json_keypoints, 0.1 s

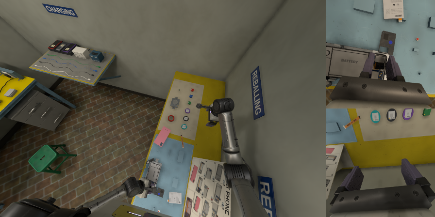R 537 -224 1140, 1 1 -100, 100 3 1, 94. L 51 57 913, -4 -58 -82, -100 6 1, 31. Base. Camera 221 14 1799, 43 10 -90, 22 -98 0
{"right": {"points": [536.0, -225.0, 1259.9, 480.3, -225.3, 1139.3, 594.3, -221.9, 1140.5]}, "left": {"points": [55.8, 126.4, 1010.6, 25.1, 58.8, 912.9, 76.4, 55.6, 912.5]}, "base": [0.0, 0.0, 0.000]}

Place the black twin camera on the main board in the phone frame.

{"right": {"points": [536.0, -224.9, 1259.9, 480.3, -225.2, 1139.3, 594.2, -221.8, 1140.6]}, "left": {"points": [55.7, 126.4, 1017.5, 25.0, 58.8, 919.8, 76.2, 55.6, 919.4]}, "base": [-0.1, 0.0, 0.000]}
